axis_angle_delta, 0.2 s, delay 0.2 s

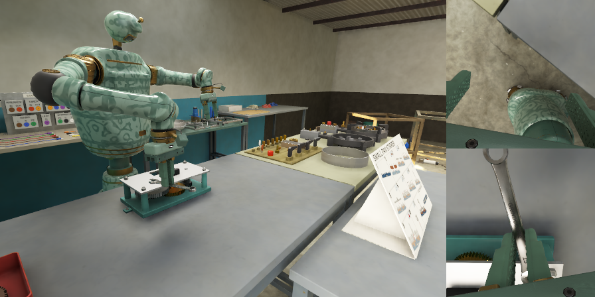R 500 -434 116, 5 -2 -100, -28 -96 1, 12. L 434 229 221, 20 -1 -98, -8 -100 0, 110. Base. Camera 821 -1039 399, -24 93 -26, 97 25 1

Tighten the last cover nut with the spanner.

right position: -0.6 -2.1 -1.7; rotation: -0.22 -0.18 -0.96 0.9; gripper: 0.0
left position: 0.0 0.0 0.0
